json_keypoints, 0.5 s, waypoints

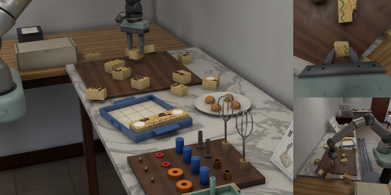R 610 243 870, 0 0 -100, -61 80 0, 43. Base. Camera 112 -1575 1441, 26 89 -38, 95 -30 -5
{"arm": {"points": [609.6, 242.4, 990.0, 628.9, 217.4, 870.0, 590.6, 267.7, 870.0]}, "base": [0.0, 0.0, 0.000]}

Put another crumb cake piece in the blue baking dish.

{"arm": {"points": [598.4, 134.2, 1018.0, 604.7, 104.4, 897.9, 590.8, 164.1, 898.1]}, "base": [0.0, -0.1, 0.000]}
